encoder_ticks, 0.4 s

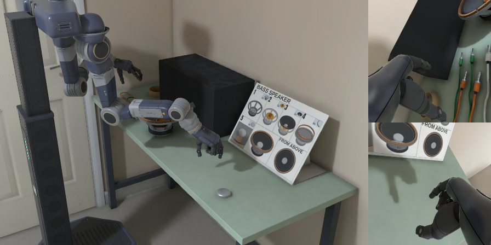R joints -14 18 68 93 -2 -64 -14, 429 -467 93, 8 8 -99, 74 -67 0, 44, tips 15 7 125, 15 87 126, 6 44 74, -10 40 66, -21 39 59. L joints 18 10 28 95 50 -88 -93, 459 334 152, 42 0 -91, -64 71 -30, 94, tips 15 8 124, 24 -101 125, 6 -101 125, -10 -40 66, -22 -39 59. Torso joints 699. Base. Camera -397 -1645 930, 46 77 -44, 86 -52 0
1890,2252,2826,3101,2029,1318,1885,44,15,7,125,15,87,126,6,44,74,-10,40,66,-21,39,59,2257,2160,2371,3132,2620,1048,995,94,15,8,124,24,-101,125,6,-101,125,-10,-40,66,-22,-39,59,699,0,0,2048

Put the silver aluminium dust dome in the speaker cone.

2163,2380,2772,2950,2003,1337,1648,44,15,7,125,15,87,125,6,44,75,-10,40,67,-21,39,59,2257,2160,2372,3133,2620,1048,995,93,15,8,124,24,-101,125,6,-101,125,-10,-40,65,-21,-39,59,699,0,0,2048
